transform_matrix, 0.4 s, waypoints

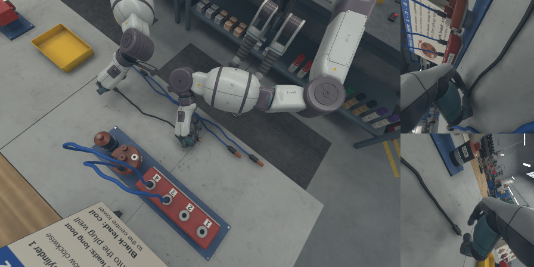R 853 -318 44, 1 -59 -81, 100 2 0, 13, tips 24 35 133, 26 82 135, 9 54 92. L 791 118 5, -15 58 -80, -96 -28 -2, 3, tips 24 -42 133, 27 -73 135, 9 -56 78. Base. Camera 994 231 719, -31 -16 -94, -64 77 8
right matrix: -0.016 1.000 0.008 0.853 0.808 0.018 -0.589 -0.318 -0.589 -0.003 -0.808 0.044; gripper: 0.013; thumb: 0.024 0.035 0.133; index: 0.026 0.082 0.135; middle: 0.009 0.054 0.092
left matrix: 0.234 -0.960 -0.154 0.791 -0.768 -0.279 0.576 0.118 -0.596 -0.016 -0.803 0.005; gripper: 0.003; thumb: 0.024 -0.042 0.133; index: 0.027 -0.073 0.135; middle: 0.009 -0.056 0.078
base: 0.000 0.000 0.000

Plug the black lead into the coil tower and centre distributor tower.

right matrix: -0.047 0.998 0.028 0.856 0.806 0.055 -0.589 -0.318 -0.590 -0.005 -0.808 -0.002; middle: 0.009 0.055 0.092
left matrix: 0.229 -0.960 -0.158 0.790 -0.767 -0.278 0.578 0.118 -0.599 -0.011 -0.801 0.002; gripper: 0.000; thumb: 0.025 -0.053 0.128; index: 0.029 -0.062 0.130
